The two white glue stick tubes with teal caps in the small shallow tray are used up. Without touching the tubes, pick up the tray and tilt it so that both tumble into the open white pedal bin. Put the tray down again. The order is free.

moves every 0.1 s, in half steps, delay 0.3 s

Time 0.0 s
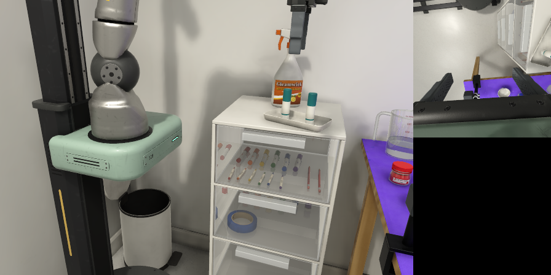C521 R547519414500600500535500594110e463442443

hold
B500499503
B500496510
B500493519
B500489529
B500485539
B499482547
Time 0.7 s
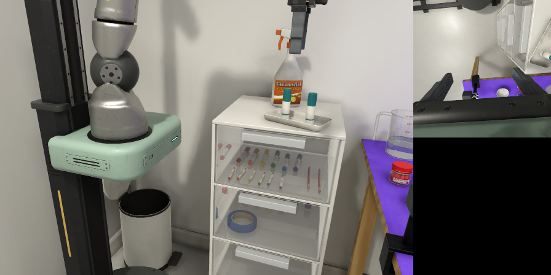C521 R547519415500600500534500594110e463442443

B498479554
B497476561
B496473568
B494471572
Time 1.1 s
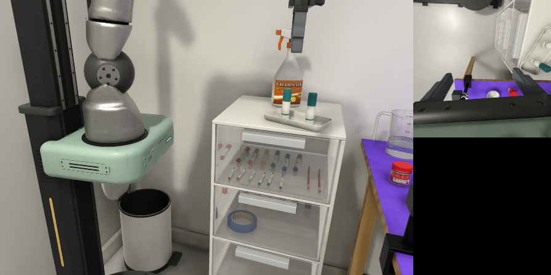C521 R548520422500600500523500597110e461442440

B491470575
B490469578
B488469579
B485471579
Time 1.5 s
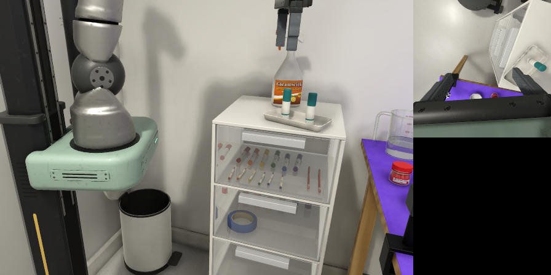C521 R545520437500600500500500600110e457442435

B484472578
B484474575
B483476571
B483479566
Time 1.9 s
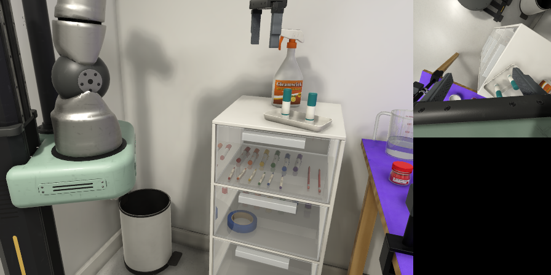C521 R534519451500600500476500597110e450442428

B484483560
B485486553
B487488545
B489491537
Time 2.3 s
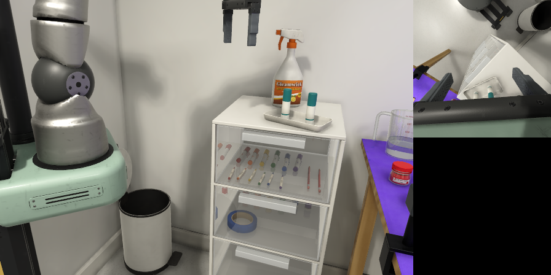C521 R520519462500600500456500590110e443442421

B492494528
B495496518
B497498509
hold
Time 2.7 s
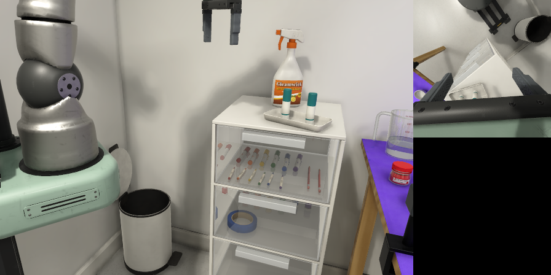C521 R509519468500600500444500583110e437442417

hold
hold
hold
R509504508500506497500
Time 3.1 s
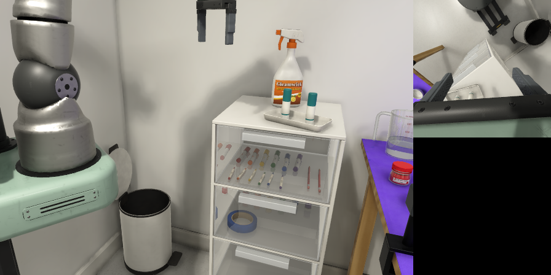C521 R507519469500600500442500582110e436442415

R522510516499514493500
R534518526499524487500
R543524534500530484500
R547526536498532483500
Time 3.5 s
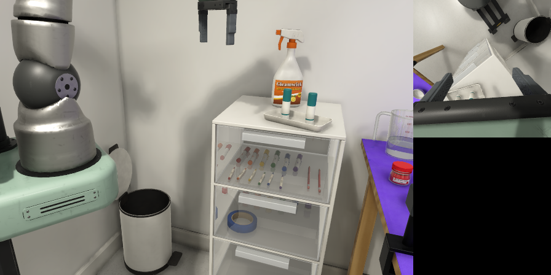C521 R508520470502600500445501584110e436442416

R547528536500534482500
R546528534500534482500
R545530533500534482500
R542530533500532482500
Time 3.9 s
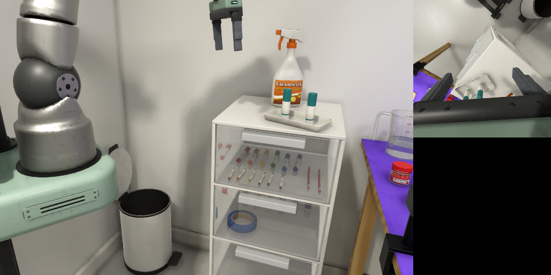C521 R517525477513599497466507594110e440444424

R539530530498532483500
R539532530498534483500
R539534527500534482500
R538532525500532482500
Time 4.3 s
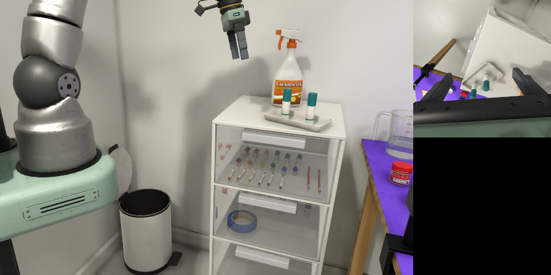C521 R527532484525597492492510599110e444448435

R535534525500532482500
R534536526498534483500
R533536522498534483500
R531536521500532482500
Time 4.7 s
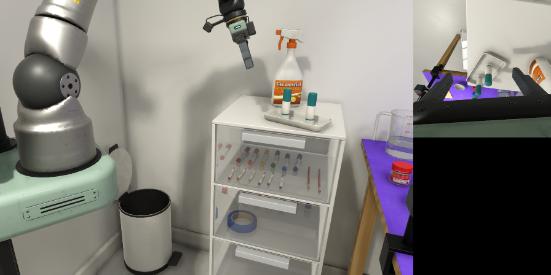C521 R536539490534592483520510597110e447455447

R530536522500532482500
R528536520498532483500
R527538519500532484500
R520530514501526486500
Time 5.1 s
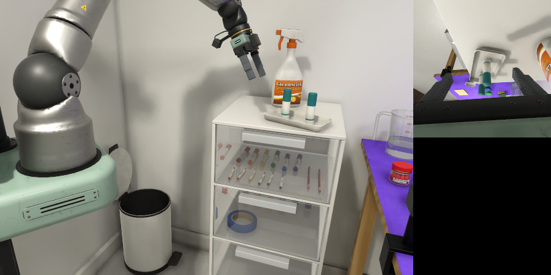C521 R543547496541587473545506589110e449465461

R512520508499518490500
R505510503
hold
hold
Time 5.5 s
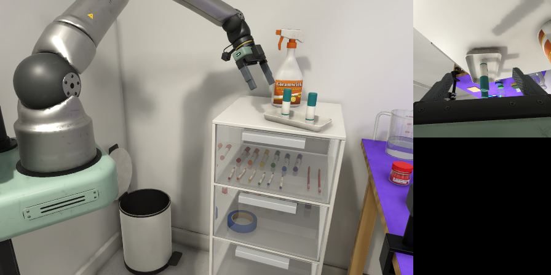C521 R548555499543582463564501577110e451477472

hold
R507510496
R515524490
R524546479500502500500
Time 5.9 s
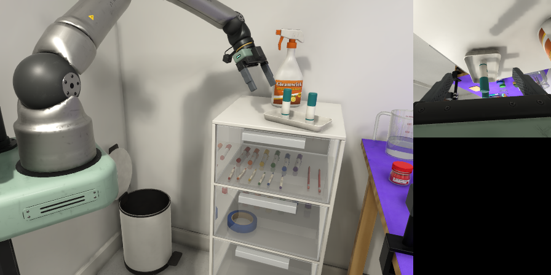C521 R548555499543582462565500576110e452479473

R530560474
R532560472
R527552476
R521542482
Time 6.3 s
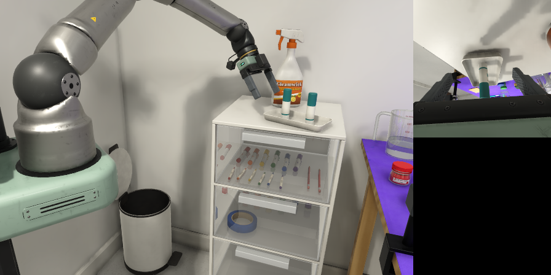C521 R551561497543582462566500575110e454481474

R517532486
R512522489
R508514493
R503506497
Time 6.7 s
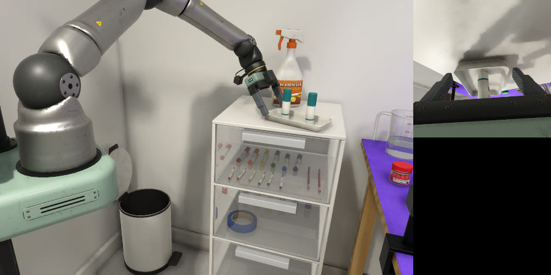C521 R558573491543582462566500575110e460487476

hold
R500500500
R500500500500500500478
hold
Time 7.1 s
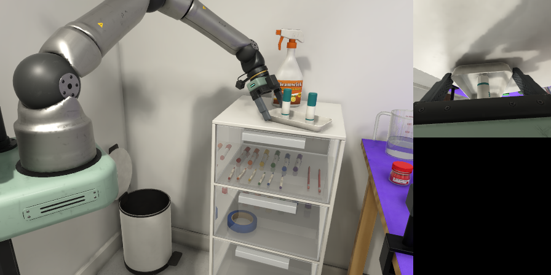C521 R559576490543582462566500575110e461488476

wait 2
R500498500
R500492500
R500484500
R500470500
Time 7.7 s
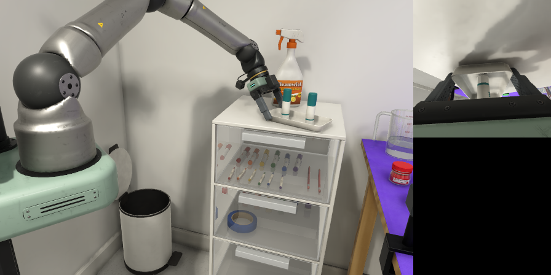C521 R559576490543582462566500575099e461488476

R500462500
R500466500
R501478502
R501488502
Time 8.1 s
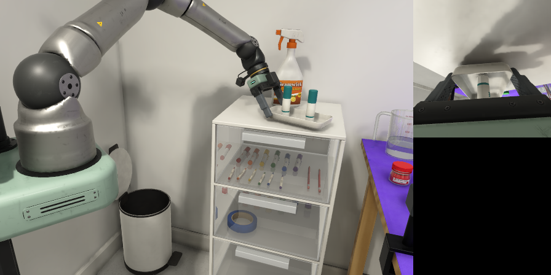C521 R559573490543582462566500575099e461487475

hold
hold
hold
R488500508
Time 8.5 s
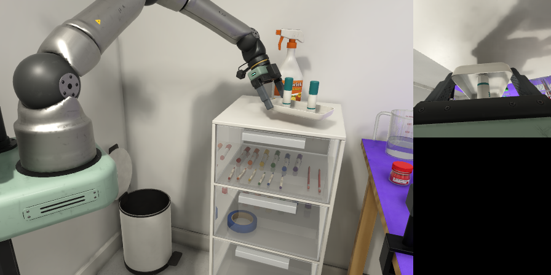C521 R559567490543582462566500575099e460484474

R475500517
R455498531499496498500
R437496544499492498500
R420496554500488500500
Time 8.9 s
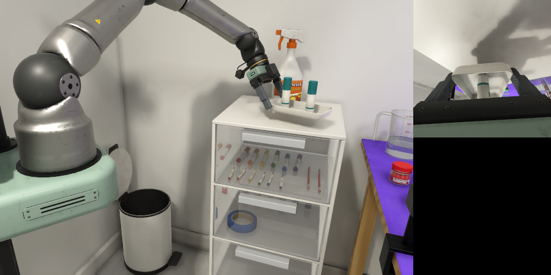C521 R558567491543582462566500575099e460484474

R411496556500482500500
R407498555500476500500
R406496553500470500500
R410498546500466500500
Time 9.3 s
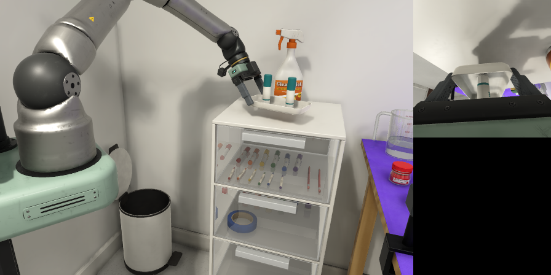C521 R543567501546582466560500580099e450481476

R414498541500464500500
R418498537499462498500
R422496536499462498500
R425498536500464500500
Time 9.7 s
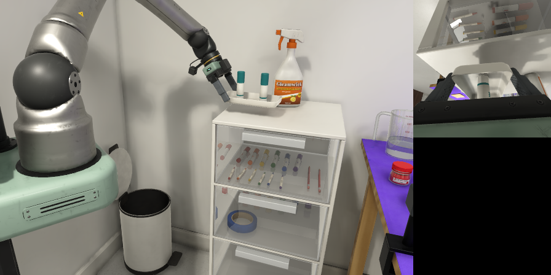C521 R525567511552582476542500591099e434474474

R427498535498464501500
R427498535500462500500
R428496533500462500500
R430498535500462500500
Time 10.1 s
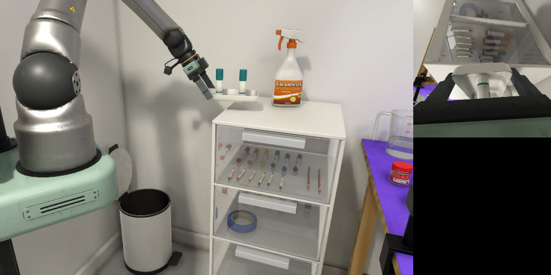C521 R505566520557582494511500599099e423467469

R432498535500462500500
R432500535500464500500
R435504535500464500500
R437514534500462500500
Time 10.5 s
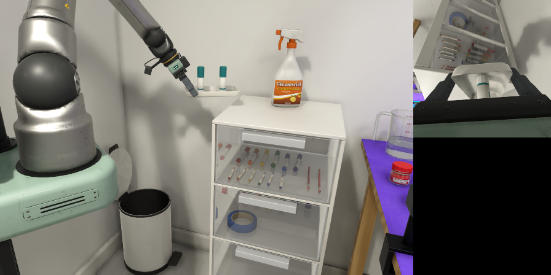C521 R489566528556582511481500598099e416463463

R438522533502462499500
R444532530502462499500
R447544528500462500500
R456554523500464500500
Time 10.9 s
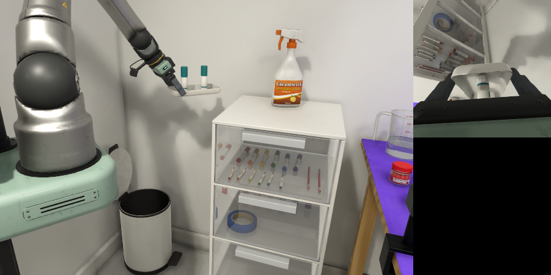C521 R475568536551582526454500589099e412461460

R460564519500464500500
R466574516500462500500
R472586511500462500500
R477596510500466500500
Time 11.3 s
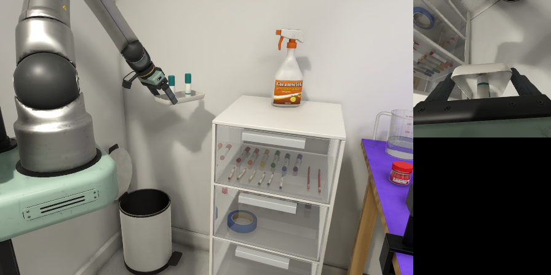C521 R463579541541582540430500572099e409464463

R480604507502472499500
R483606504503478500500
R483606502501484502500
R486606502500492500500e464604544
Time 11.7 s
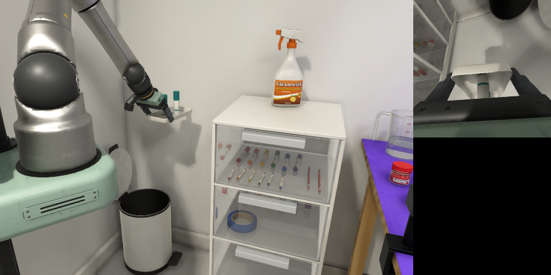C521 R458596544530582548415501553099e405475473

R481608503e456610535
R480606504502498499500e460610527
R481606503e467608520
R479606503e472606514
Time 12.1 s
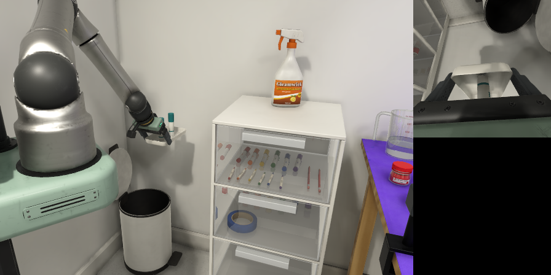C521 R454623544524582552409500541099e398497485

R479606503e477604507
R480606504e484606503
R480606504
R479604503e489604491
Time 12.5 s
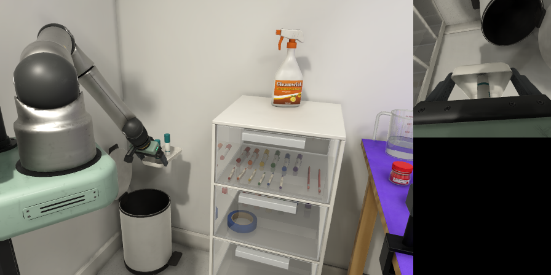C521 R449647545524582552409500541099e391521490

R480604501e494604487
R481596503e500596484
R484582503e500584482
R489558502e502560485
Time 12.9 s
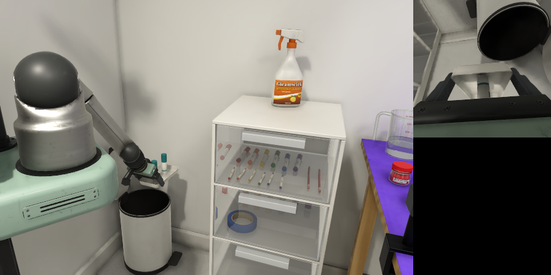C521 R444671546523582552409500541099e389544490

R493534501e501536489
R496516501e500518494
Re499506498
R500498500
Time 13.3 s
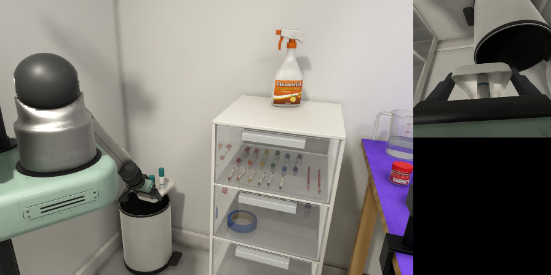C521 R442687547523582552409500541099e389562486

hold
hold
hold
R500496500499500498500
R500494497496500495500
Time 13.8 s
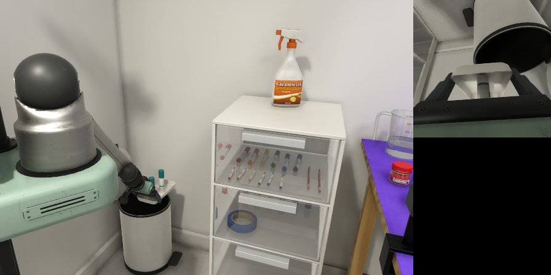C521 R441688547523582552409500541099e389564486

R500492497492500491500
R500488494488500486500
R500482494484500482500
R500480494482500479500
R499480498480500480500
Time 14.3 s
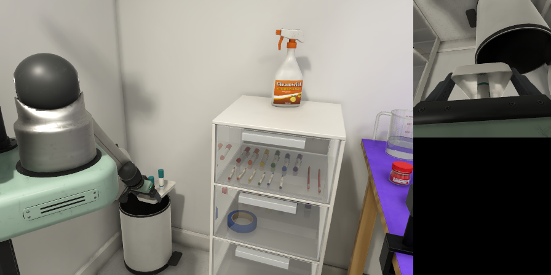C521 R441688546526583549409505541099e388563486

R497480500479500479500
R498480501480500477500
R495480504480500477500
R497480505480500477500
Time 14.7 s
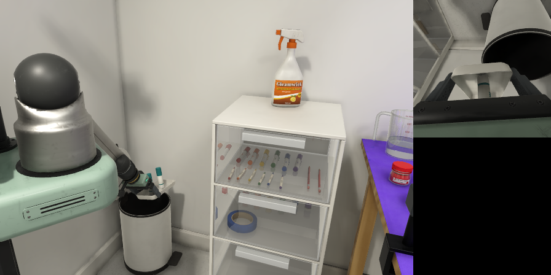C521 R441684545538584538411523539099e386559486

R497480505479500479500
R495482504479500479500
R494482505479500479500
R494484505482500479500
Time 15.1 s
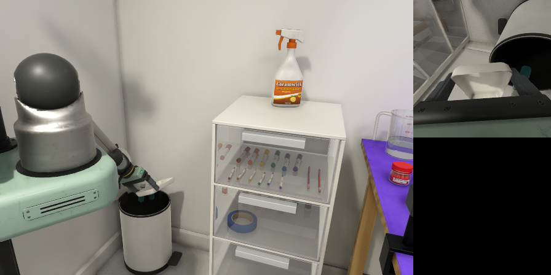C521 R441679546553581525417544533099e385558486

R495488504486500483500
R495492504489500488500
R497494503493502492500
hold
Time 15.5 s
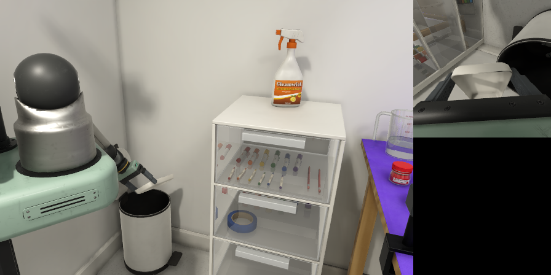C521 R439675547566575512425562525099e386561485

hold
R503482500
R507460499
R511432498501504502500
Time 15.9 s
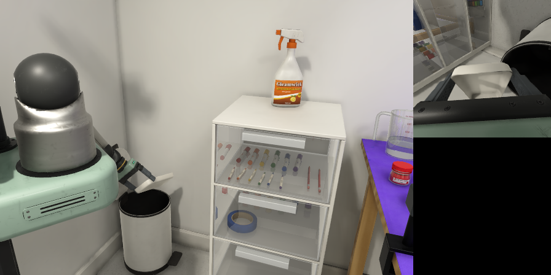C521 R439674548570571507429568522099e388563485

R514410498503510503500
R514398501505516506500
R516396500508522506500
R514396501509528508500
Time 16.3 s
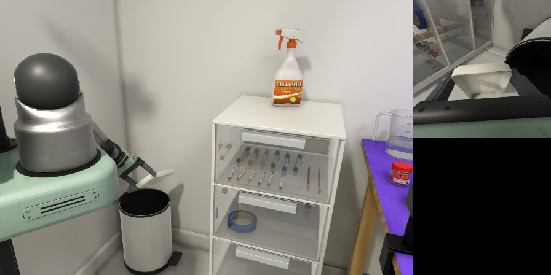C521 R440666547570571507429567523099e385554486

R511396504512530508500
R512396505514532507500
R512396505514532507500
R512398505514532507500
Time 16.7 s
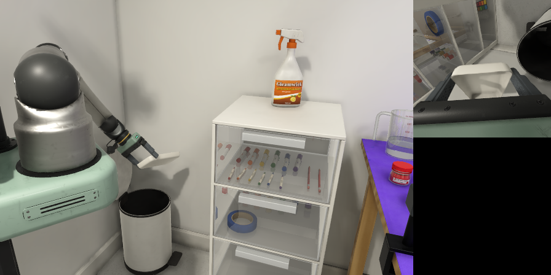C521 R443643547566575501430561538099e385532489

R514396507514534507500
R517396507514532504500
R521396506515532502500
R524400500515534502500
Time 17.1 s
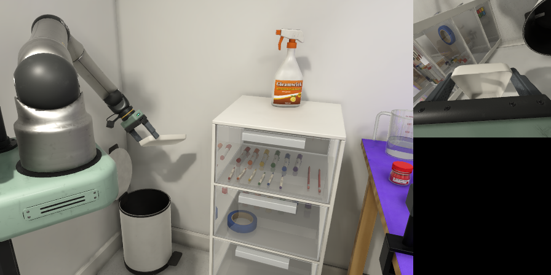C521 R446619549561579493439552560099e389513488

R531402496515534502500
R539404493516532500500
R545408487514532498500
R552416481514532498500
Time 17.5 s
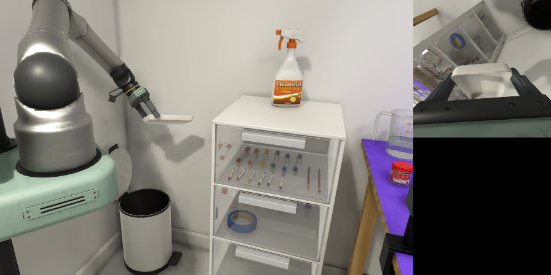C521 R450597549556582488456542579099e394499485

R563426474516532497500
R573440468516534497500
R579452463514534495500
R582468457516532494500
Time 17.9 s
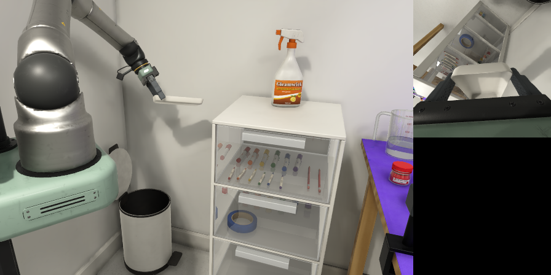C521 R459578547553584485475533591099e400487480

R587484453515532492500
R590496451515532492500
R591502452513532491500
R591502449512534489500
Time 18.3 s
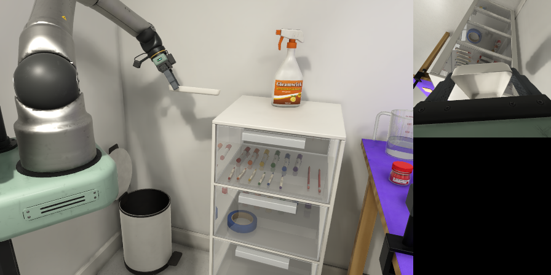C521 R477565539550584481503520598099e406480478

R593504451512532489500
R594506450511532491500
R593506451508532493500
R594502450503532495500
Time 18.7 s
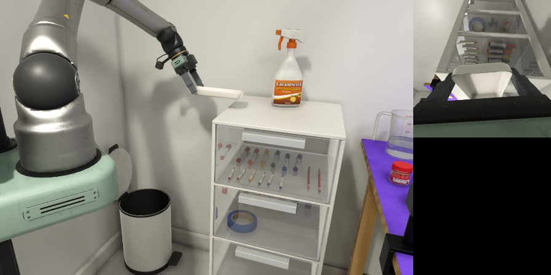C521 R498565528550583477529509595099e413480479

R594502450503530495500
R591502449503524497500
R590502445500518500500
R589500444500514500500
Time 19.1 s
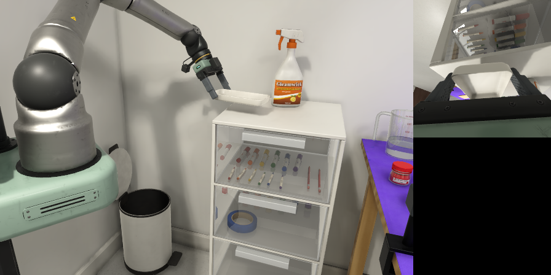C521 R519566517548582469552501585099e425484482

R586502441499510498500
R583504440
R578508443
R563518453
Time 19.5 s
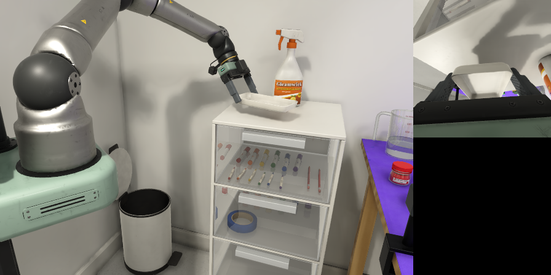C521 R539567505543582463565500576099e440488483

R543526468
R524530482
R511530491
R505524496
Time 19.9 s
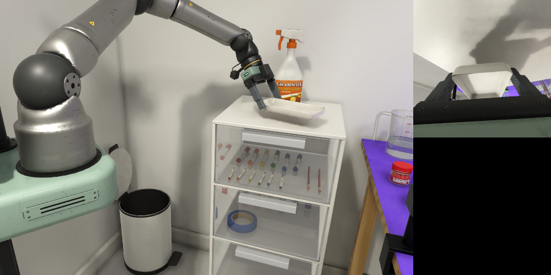C521 R556569493543582462566500575099e452491481

R502516499
hold
R498502501
hold
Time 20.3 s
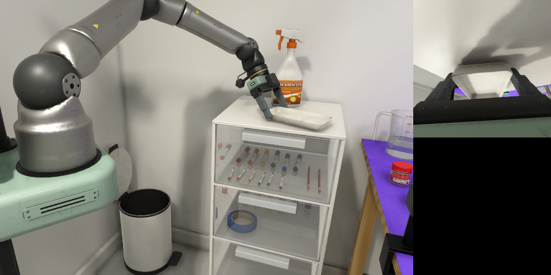C521 R560575490543582462566500575099e456494482

hold
R498502501501500502511
hold
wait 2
R497492503
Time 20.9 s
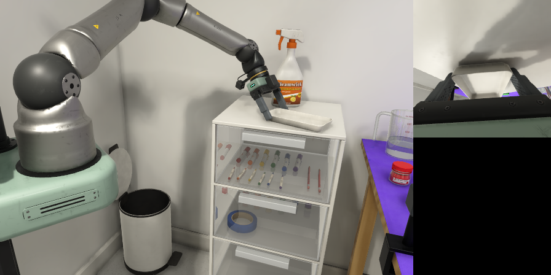C521 R559576490543582462566500575109e456494482

R489478509
R477456520
R465434530
R461420537
R459418538
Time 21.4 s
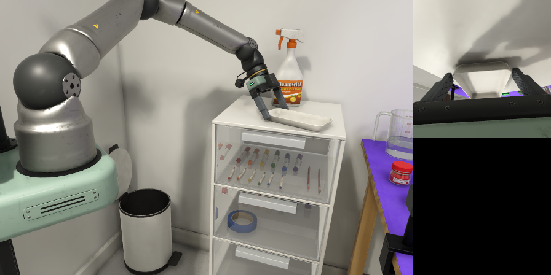C521 R558574491543582462566500575110e455493481

R462430533
R473450524
R486472512
R495490504
